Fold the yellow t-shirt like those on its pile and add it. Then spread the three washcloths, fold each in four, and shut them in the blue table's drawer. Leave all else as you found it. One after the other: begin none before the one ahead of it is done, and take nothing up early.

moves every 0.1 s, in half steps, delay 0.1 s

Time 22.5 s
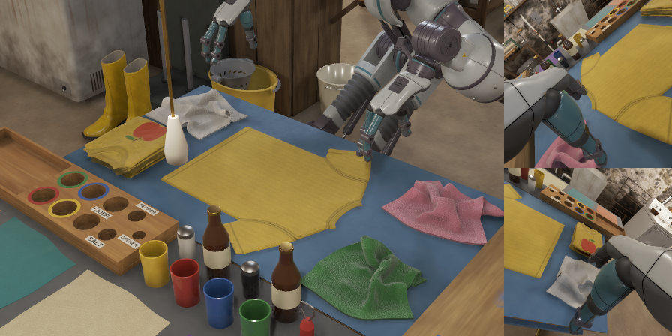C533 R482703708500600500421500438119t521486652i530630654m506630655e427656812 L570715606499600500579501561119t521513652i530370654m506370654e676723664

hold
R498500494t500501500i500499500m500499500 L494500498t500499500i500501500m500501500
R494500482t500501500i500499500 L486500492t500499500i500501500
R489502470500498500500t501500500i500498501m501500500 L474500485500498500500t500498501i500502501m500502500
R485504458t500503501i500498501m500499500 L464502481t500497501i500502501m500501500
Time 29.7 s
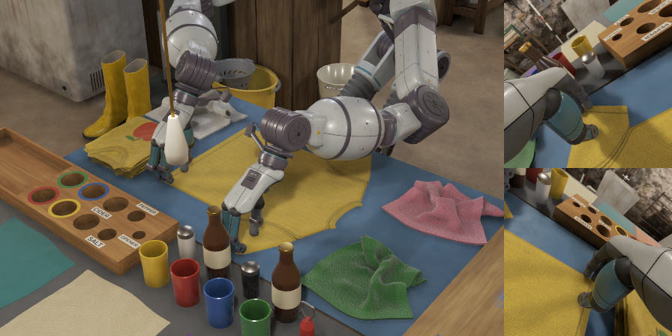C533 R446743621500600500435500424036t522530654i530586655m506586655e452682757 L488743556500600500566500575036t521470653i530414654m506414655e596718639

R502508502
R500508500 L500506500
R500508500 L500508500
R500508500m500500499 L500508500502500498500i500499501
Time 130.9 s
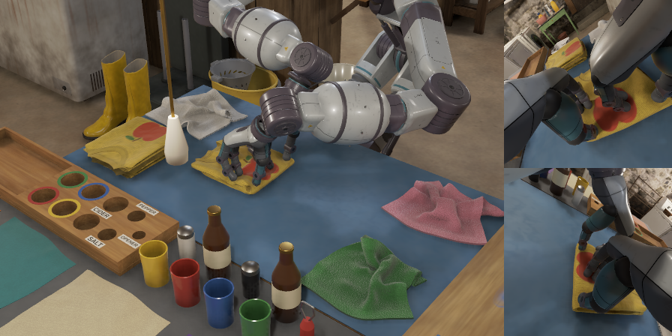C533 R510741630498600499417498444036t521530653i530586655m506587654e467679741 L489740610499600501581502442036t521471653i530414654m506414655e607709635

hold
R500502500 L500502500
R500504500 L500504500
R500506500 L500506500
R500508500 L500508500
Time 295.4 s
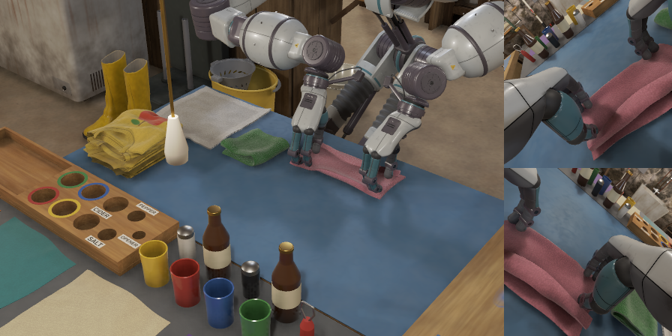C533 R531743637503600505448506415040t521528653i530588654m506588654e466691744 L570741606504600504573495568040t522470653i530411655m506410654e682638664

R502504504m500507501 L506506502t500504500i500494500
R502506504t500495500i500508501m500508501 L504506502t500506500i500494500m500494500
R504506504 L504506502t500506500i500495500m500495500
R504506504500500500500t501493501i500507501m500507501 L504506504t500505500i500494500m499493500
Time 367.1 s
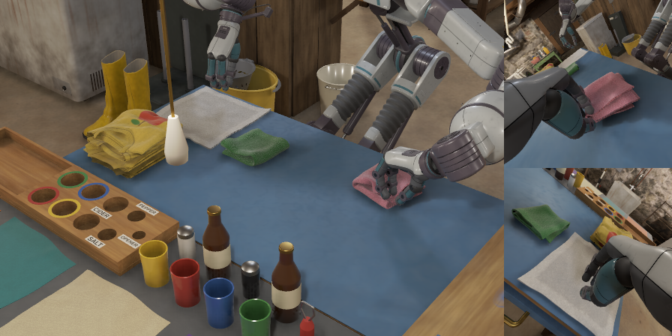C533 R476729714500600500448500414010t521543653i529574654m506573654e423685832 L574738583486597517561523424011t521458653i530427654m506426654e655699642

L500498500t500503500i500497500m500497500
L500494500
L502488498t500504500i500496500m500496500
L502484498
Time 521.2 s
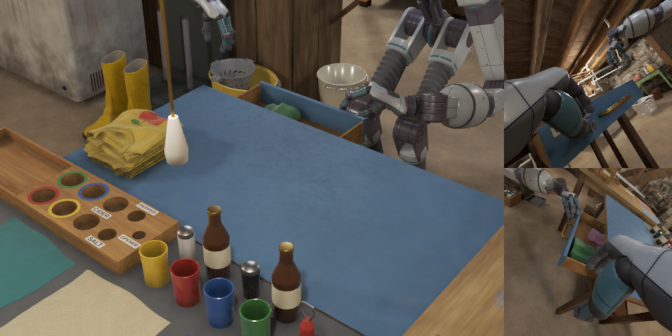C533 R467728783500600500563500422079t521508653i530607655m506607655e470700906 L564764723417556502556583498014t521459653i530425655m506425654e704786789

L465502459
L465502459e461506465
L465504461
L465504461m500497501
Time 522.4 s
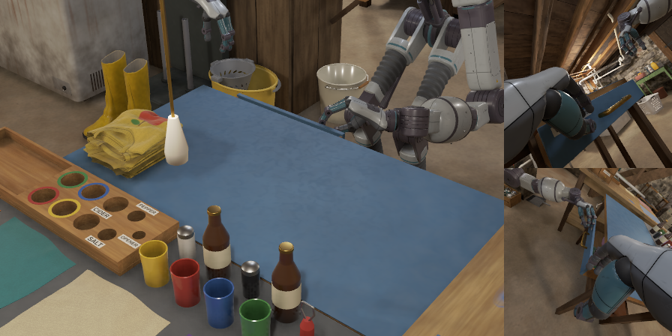C533 R467728783500600500563500422079t521508653i530607655m506607655e470700906 L547764703417555502555583498014t521459653i530425655m506425655e685788771

L482504482
L484504484m499497501
L484504486
L486504486
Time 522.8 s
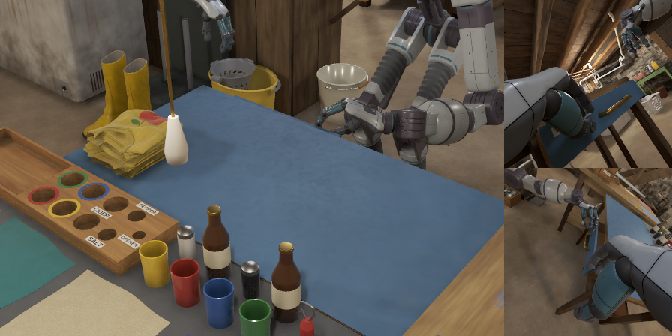C533 R467728783500600500563500422079t521508653i530607655m506607655e470700906 L544764701417555502555583498014t521459653i530425655m506425655e683787769

L490504488
hold
Lm498497501
L496504496
hold
Lm499497501
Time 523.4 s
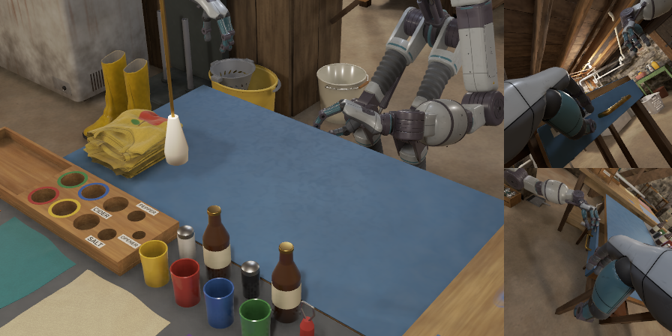C533 R467728783500600500563500422079t521508653i530607655m506607655e470700907 L543764700417556502555583498014t521459653i530425655m505425655e682787768

L496504494
L494504492
L492504490m500497501
L490504488
L490504488
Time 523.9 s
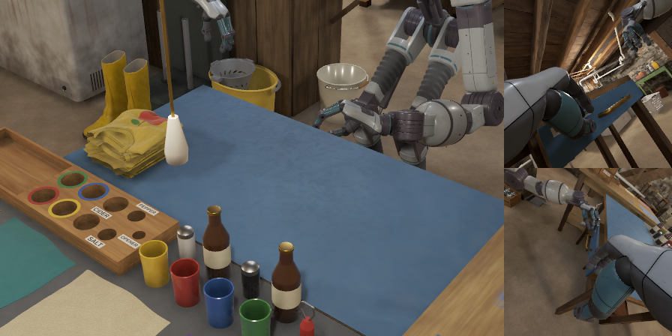C533 R467728783500600500563500422079t521508653i530607655m506607655e470700906 L543764699417555501555583498014t521459653i530425655m506425654e681787767

L490506490
L490506490
L490504490m499498501
L490504490
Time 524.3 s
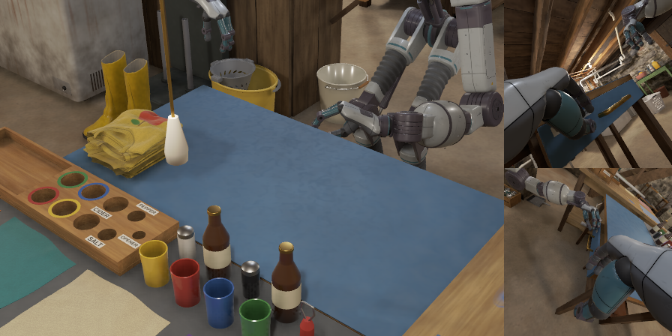C533 R467728783500600500563500422079t521508653i530607655m506607655e470700906 L542764697417555501555583498015t521459653i530425655m506424654e679787766

L490506490
L490506490
L490506490
L490506490
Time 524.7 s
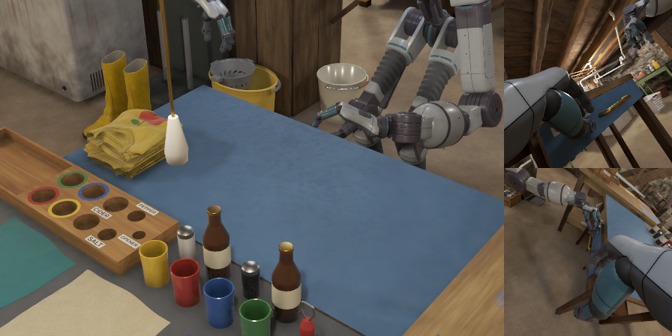C533 R467728783500600500563500422079t521508653i530607655m506607655e470700907 L540764696417555501555583498015t521459653i530425655m506424655e678787765

L490506490
L490506490m500499501
L490506490
L490506490
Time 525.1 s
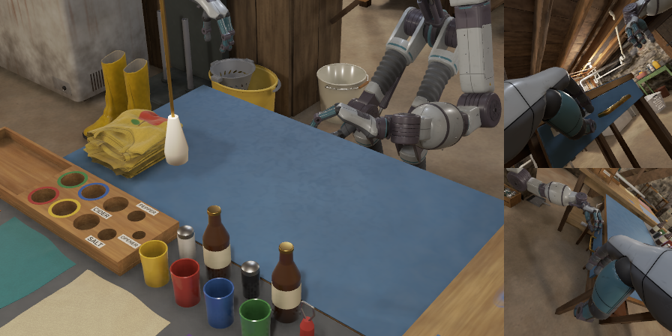C533 R467728783500600500563500422079t521508653i530607655m506607655e470700907 L539764695417555501555583498015t521459653i530425655m506424655e677787764

L490506490m499499501
L490506490
L490506490
L490506490m499500501
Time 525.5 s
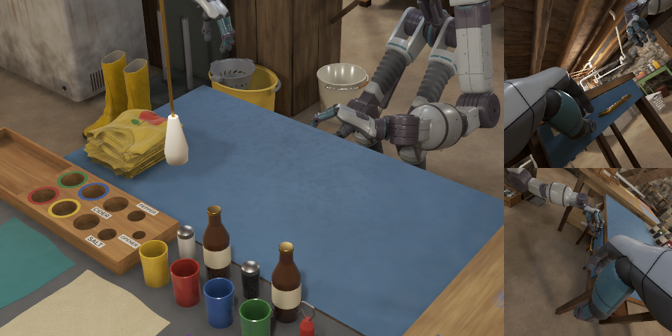C533 R467728783500600500563500422079t521508653i530607655m506607655e470700907 L538764693417555501555583498015t521459653i530425655m506424655e676786763

L490506490
L488506490m499500500
L490508490m499500500
L490508490
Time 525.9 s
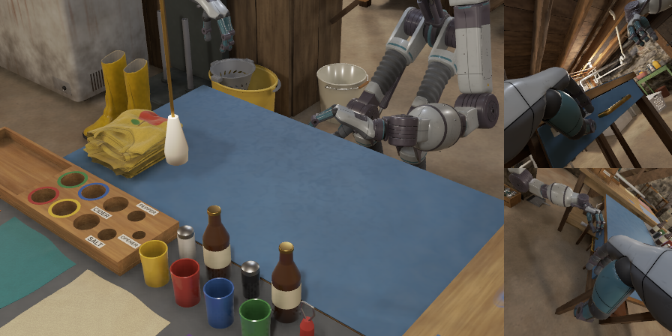C533 R467728783500600500563500422079t521508653i530607655m506607655e470700907 L537764692417555501555583498014t521459653i530425655m506426654e674786762

L498502498500500500500
hold
Lm499498501
Lm499497501
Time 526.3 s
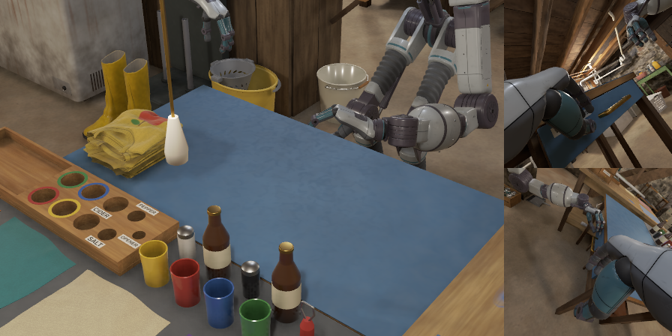C533 R467728783500600500563500422079t521508653i530607655m506607655e470700906 L537764693416555501555584497014t521459653i530425655m506426654e674786762

hold
hold
L508502504
L518500512m499497501
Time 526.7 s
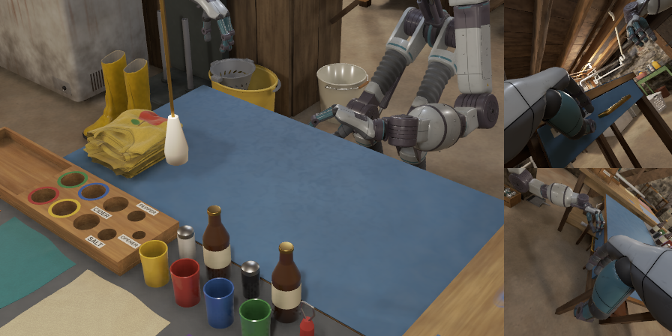C533 R467728783500600500563500422079t521508653i530607655m506607655e470700907 L538764693416555501555584497015t521459653i530425655m505424655e675786763

L526494519m500499500
L528490521t500501500i500499500m501499499
L528490519502498496500t500503500i500497500m501499499
L524488515502496494500t500501500i500499500m501500500
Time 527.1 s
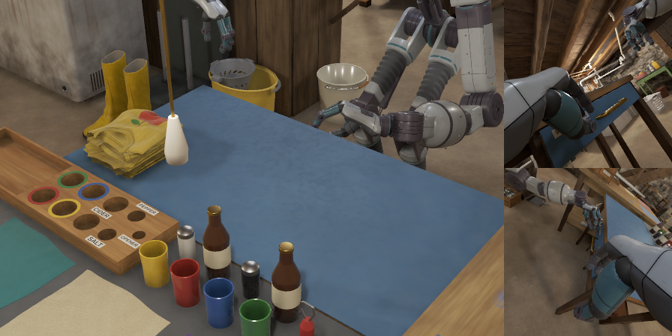C533 R467728783500600500563500422079t521508653i530607655m506607655e470700907 L543763697417556501556583498017t521460653i530424655m505423654e681786765

L520486512500494494500t500504500i500496500m500497500
L516484512500494496500t500501500i500499500m500499500
L516482510500494496500t500505500i500495500m500496500
L514482508500496494500t501501500i500499500m500499500
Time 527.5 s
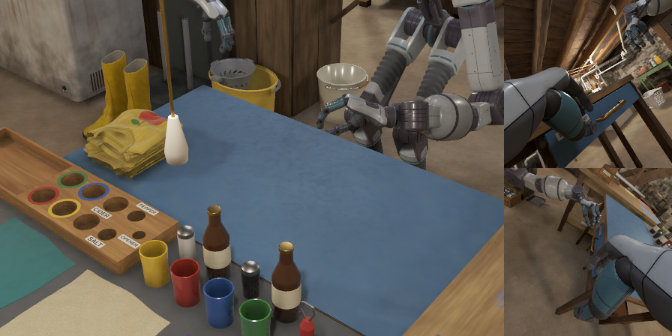C533 R467728783500600500563500422079t521508653i530607655m506607655e470700907 L547760699420559498559581501022t521463653i530421655m506421655e687786766

L514480508502496494500t501504500i500496500m500496500
L512478508502494496500t500501500i500499500m500499500
L512480506500494496500t500504500i500496500m500496500
L510478506500496494500t500501500i500499500m500499500
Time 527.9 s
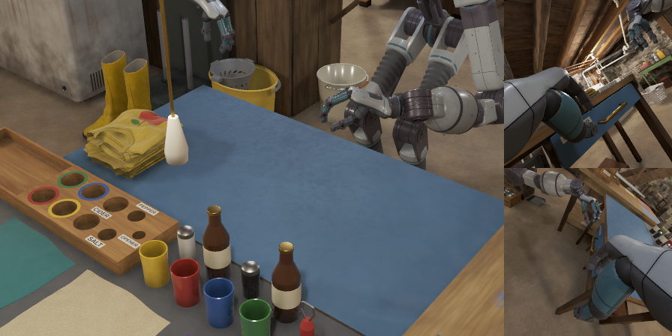C533 R467728783500600500563500422079t521508653i530607655m506607655e470700907 L550756701422562495562578504028t521466653i530418655m506418655e691785766

L510478504502496494500t500504500i500496500m500496500
L510480504502494494500t500501500i500499500m500499500
L512480506500494494500t500504500i500496500m500496500
L512478506500494494500t500501500i500499500m500499500
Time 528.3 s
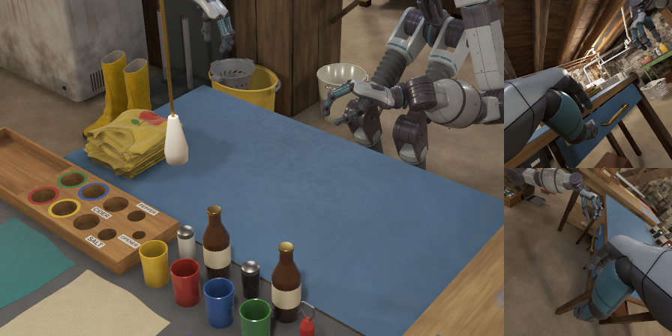C533 R467728783500600500563500422079t521508653i530607655m506607655e470700906 L552751702425566493565575507034t521469653i530415655m506415655e693784764

L510478506500494496500t500504500i500496500m500496500
L510478506500494494500t500501500i500499500m500499500
L512478504502494494500t500504500i500496500m500496500
L512476504502494494500t500501500i500499500m500499500
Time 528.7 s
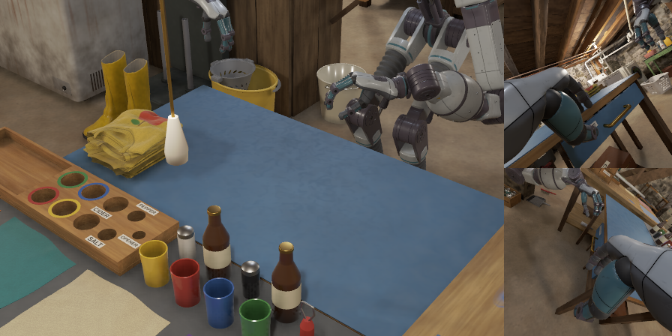C533 R467728783500600500563500422079t521508653i530607655m506607655e470700907 L555746703429569490568572511040t521472653i530411655m506411655e693783764

L510478504500494494500t500504500i500496500m500496500
L510476506500494494500t500501500i500499500m500499500
L510476504502492496500t500505500i500497500m500496500
L510474504502492496500t500501500i499500500m500499500
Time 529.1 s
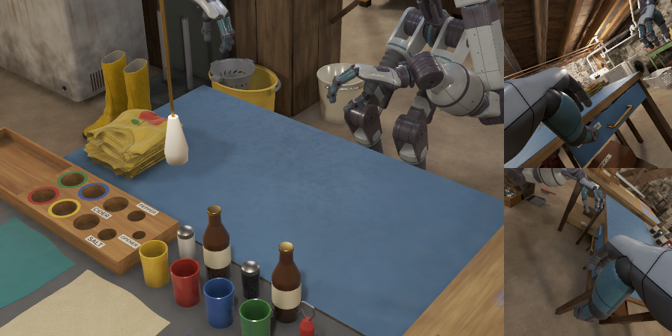C533 R467728783500600500563500422079t521508653i530607655m506607655e470700906 L558741704432572487570569516046t521475653i530408655m506408655e692783763

L510474504500494494500t501504500i500496500m500496500
L510474504500494494500t501501500i500499500m500499500
L510476504502494494500t500504500i500496500m500496500
L510474504502494494500t500501500i500499500m501500500
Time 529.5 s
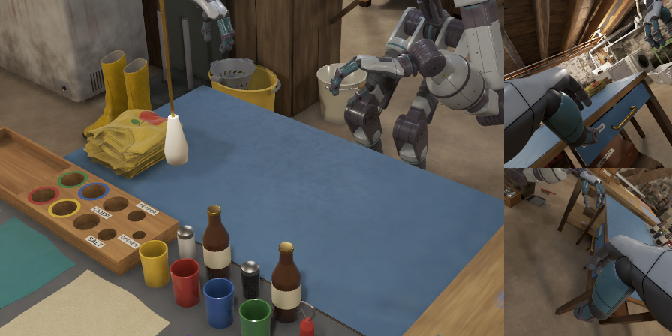C533 R467728783500600500563500422079t521508653i530607655m506607655e470700906 L560736705436575485572566520052t521478653i530406655m505405655e690783761

L510474502500492494500t500504500i500496500m500497500
L508472502500492494500t500501500i500499500m500500499
L508474502502494494500t500505500i500496500m500496500
L508478502502494496500t500501500i500499500m500499500
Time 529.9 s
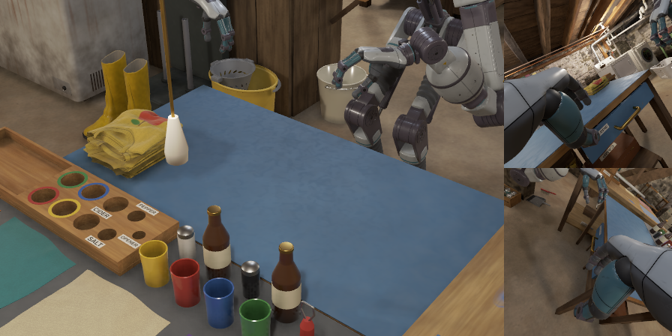C533 R467728783500600500563500422079t521508653i530607655m506607655e470700906 L562730706440578482574563524057t521481653i530403655m506403654e687782758

L506482500500496496500t500504500i500496500m500496500
L504486502500498496500t500506500i500494500m500494500
L502492502500498498500t500510500i500491500m500490500
L500498500t500511500i500490500m500489500
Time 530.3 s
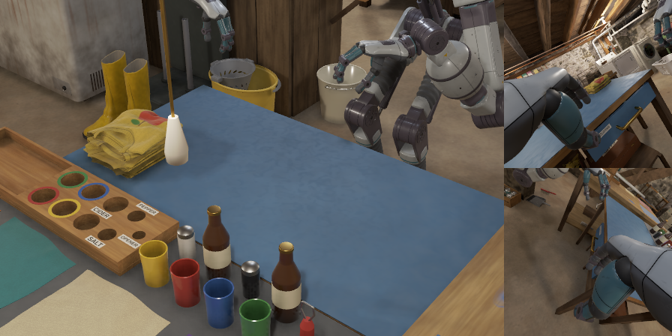C533 R467728783500600500563500422079t521508653i530607655m506607655e470700906 L563727706442579481575561526071t521487653i530396655m506396655e686782755

Lt500510500i500491500m500490500
Lm500494500
hold
hold
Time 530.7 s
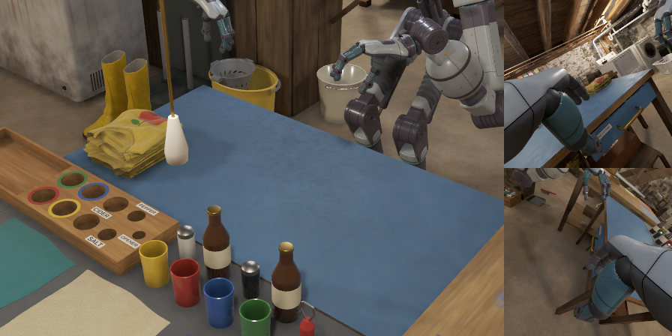C533 R467728783500600500563500422079t521508653i530607655m506607655e470700906 L563727706442579481575561526089t521497653i530387655m506387655e685782755

hold
hold
hold
hold
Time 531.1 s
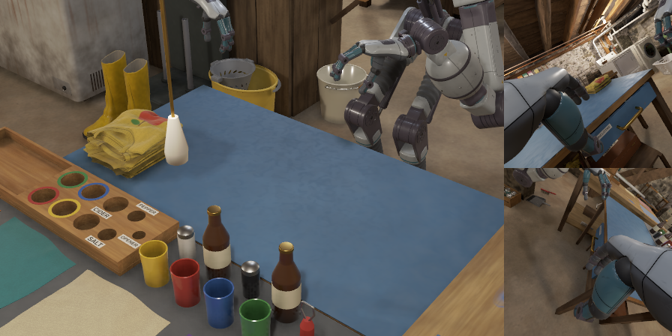C533 R467728783500600500563500422079t521508653i530607655m506607655e470700907 L563727706442579481575561526090t521497653i530387655m506387655e685782755

hold
hold
hold
hold
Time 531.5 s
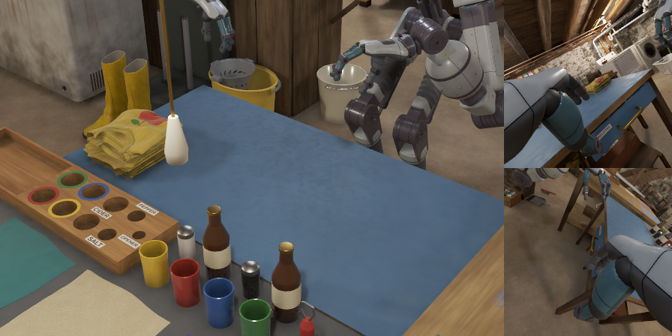C533 R467728783500600500563500422079t521508653i530607655m506607655e470700907 L563727706442579481575561526090t521497653i530387655m506387655e685782755

done
